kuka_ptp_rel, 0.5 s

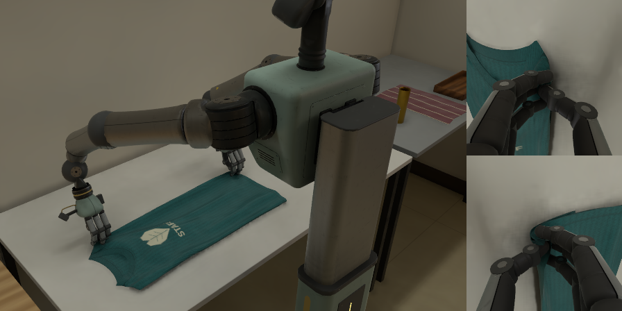R joints 80 5 -135 43 -68 39 -52, 542 -188 33, -38 -4 -92, -92 -6 38, 0, tips 0 -3 142, 23 -2 142, 0 15 148, -23 3 144. L joints 76 32 -121 45 -76 26 -73, 500 410 33, -39 -4 -92, 92 6 -39, 0, tips 0 1 141, 23 2 142, 0 -14 148, -23 -1 143. Torso joints 843. Base. Camera -691 890 1064, 65 -56 -51, -64 -76 2

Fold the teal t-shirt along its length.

R: PTP_REL {A1 0.26, A2 0.55, A3 0.51, A4 0.99, A5 -0.07, A6 -0.65, A7 0.24}
L: PTP_REL {A1 0.10, A2 0.27, A3 0.17, A4 0.48, A5 -0.02, A6 -0.25, A7 0.17}
